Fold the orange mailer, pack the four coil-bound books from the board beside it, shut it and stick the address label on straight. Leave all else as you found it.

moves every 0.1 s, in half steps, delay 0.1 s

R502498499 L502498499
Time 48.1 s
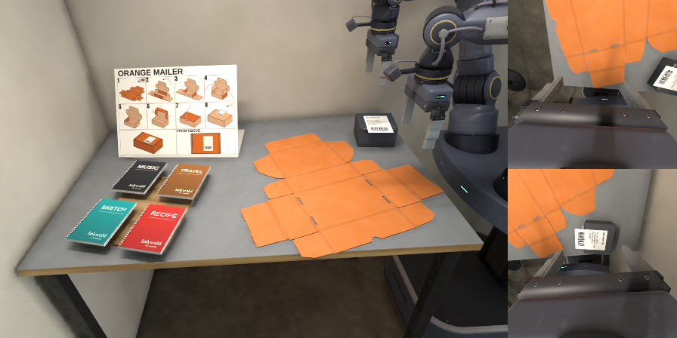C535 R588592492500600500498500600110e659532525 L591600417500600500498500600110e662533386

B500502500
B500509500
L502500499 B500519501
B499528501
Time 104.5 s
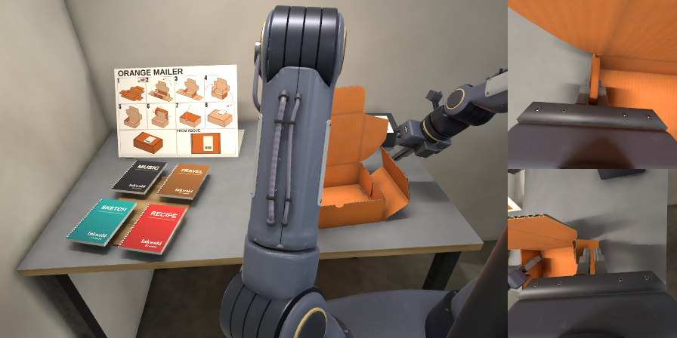C535 R584622429465581546593535511015e626524346 L514646422495587548599500510010e515529351

R442516490499500498500
R459532492501498496500
R472534495500498492500
R480526495501500487500
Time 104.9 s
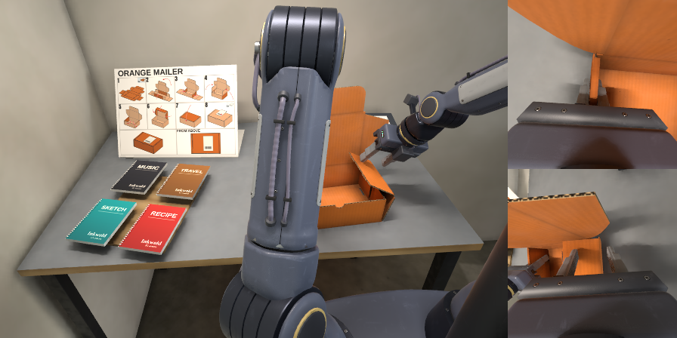C535 R571626428466582547594533511055e616524351 L514646422495587548599500510010e515529351

R488514495
R495506497
hold
hold
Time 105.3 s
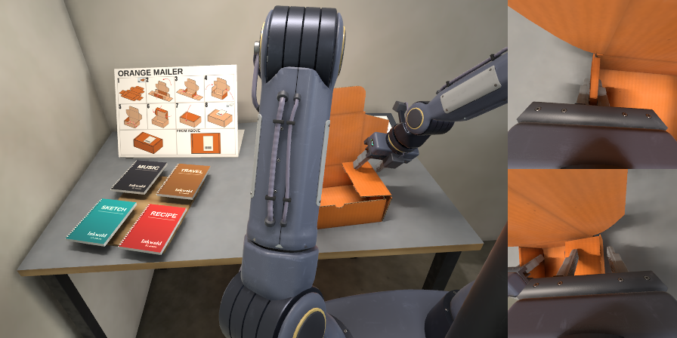C535 R569629428470583547595528511055e611523352 L514646422495587548599500510010e515529351

hold
R489504497501498487481
R480510495502498477500
R478518495503500470500
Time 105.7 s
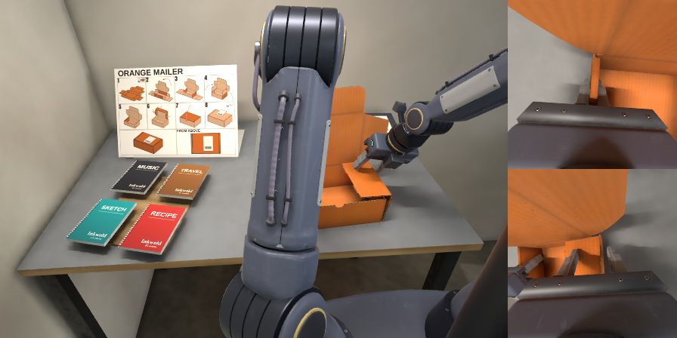C535 R568629428472584547596526511055e609523352 L514646422495587548599500510010e515529351

R489530497505500470500
R498540499503500472500
R499544498503500479500
R500530500503500487500
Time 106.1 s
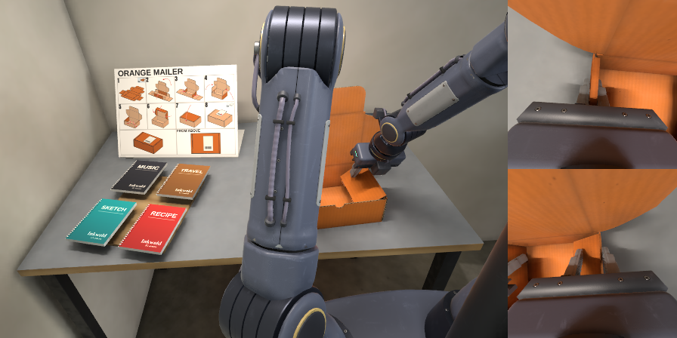C535 R566635427491587549599504512036e583525351 L514646422495587548599500510010e515529351

hold
hold
hold
R510512499500500500490
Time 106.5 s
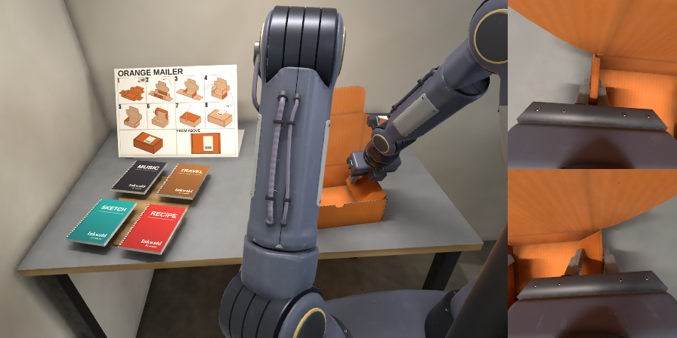C535 R566638427494586550599500512036e580526351 L514646422495587548599500510010e515529351

R518524499500500500490
R516526500500500500472
R510520499
R506516498
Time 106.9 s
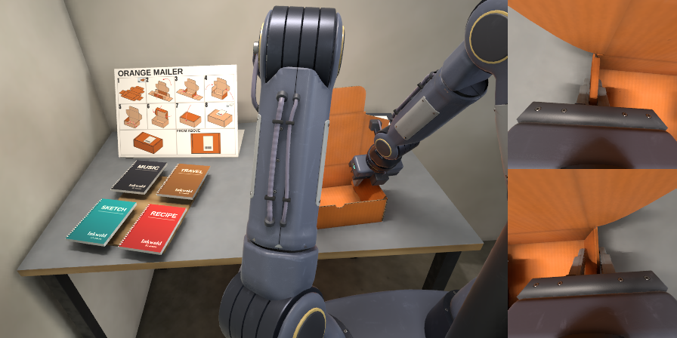C535 R567641427493586550599501512021e580527354 L514646422495587548599500510010e515529351

R498514499
hold
hold
R495512497498498499497
